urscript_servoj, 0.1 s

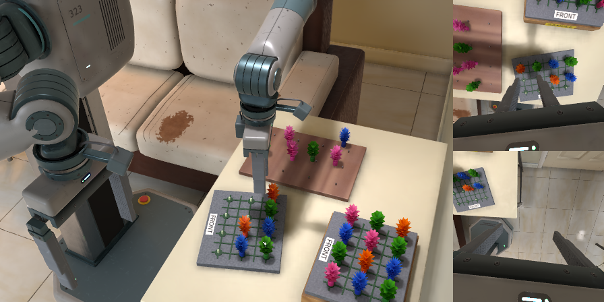R joints 104 73 -85 112 -79 105 -139, 489 -457 273, 0 0 -100, 0 -100 0, 128. L joints 94 5 -100 90 -86 80 -76, 572 -82 109, 0 0 -100, 34 -94 0, 42. Torso joints 683. Base. Camera 923 -758 867, -40 63 -66, 87 48 -7
servoj([1.8167, 1.2805, -1.4827, 1.9614, -1.3791, 1.8402, -2.4315]) # right
rq_move(0) # right
servoj([1.6431, 0.0951, -1.7448, 1.5708, -1.5039, 1.3983, -1.3336]) # left
rq_move(172) # left
set_torso([0.683])
set_base([0.000, 0.000, 0.0000])

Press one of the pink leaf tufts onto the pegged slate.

servoj([1.8133, 1.2832, -1.4845, 1.9634, -1.3824, 1.8363, -2.4329]) # right
servoj([1.6597, 0.2441, -1.7729, 1.7064, -1.5082, 1.3802, -1.3502]) # left
set_torso([0.684])
set_base([0.000, 0.000, -0.0002])
